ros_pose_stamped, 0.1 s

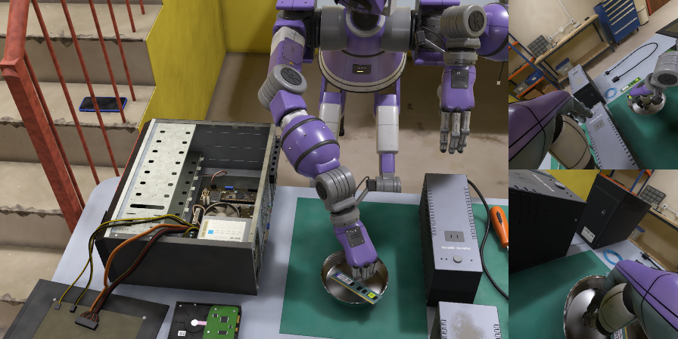R 736 29 35, -4 9 -99, 90 43 0, 0, tips 15 39 124, 16 55 125, 6 44 68, -10 41 61. L 551 176 309, 0 0 -100, -100 0 0, 96, tips 15 12 123, 21 -106 124, 4 -106 125, -13 -107 122. Camera 1593 -17 1194, -70 -15 -70, -15 99 -7
right_pose: {position: {x: 0.7362, y: 0.0289, z: 0.0348}, orientation: {x: -0.535, y: -0.843, z: -0.028, w: 0.043}}
right_gripper: {position: 0.0000}
right_thumb: {thumb_x: 0.0151, thumb_y: 0.0387, thumb_z: 0.1242}
right_index: {index_x: 0.0162, index_y: 0.0555, index_z: 0.1255}
right_middle: {middle_x: 0.0065, middle_y: 0.0440, middle_z: 0.0681}
right_ring: {ring_x: -0.0098, ring_y: 0.0411, ring_z: 0.0608}
left_pose: {position: {x: 0.5510, y: 0.1763, z: 0.3095}, orientation: {x: 0.708, y: -0.707, z: 0.000, w: 0.000}}
left_gripper: {position: 0.0960}
left_thumb: {thumb_x: 0.0151, thumb_y: 0.0120, thumb_z: 0.1231}
left_index: {index_x: 0.0211, index_y: -0.1057, index_z: 0.1242}
left_middle: {middle_x: 0.0040, middle_y: -0.1062, middle_z: 0.1253}
left_ring: {ring_x: -0.0125, ring_y: -0.1069, ring_z: 0.1216}

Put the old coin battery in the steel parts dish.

right_pose: {position: {x: 0.7361, y: 0.0290, z: 0.0350}, orientation: {x: -0.535, y: -0.843, z: -0.028, w: 0.043}}
right_gripper: {position: 0.0034}
right_thumb: {thumb_x: 0.0151, thumb_y: 0.0327, thumb_z: 0.1242}
right_index: {index_x: 0.0152, index_y: 0.0615, index_z: 0.1255}
right_middle: {middle_x: 0.0065, middle_y: 0.0440, middle_z: 0.0731}
right_ring: {ring_x: -0.0098, ring_y: 0.0401, ring_z: 0.0658}
left_pose: {position: {x: 0.5510, y: 0.1762, z: 0.3093}, orientation: {x: 0.708, y: -0.707, z: -0.001, w: 0.000}}
